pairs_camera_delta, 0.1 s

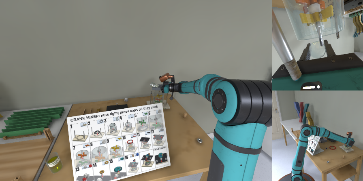R 150 -26 982, -86 -3 51, -48 41 -78, 43. Base. Camera 1393, -1 -88 -47

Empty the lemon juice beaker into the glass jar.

position x=-2 y=+0 z=+0 grip=-10 | base forward=+0 left=+0 turn_left=+0.0
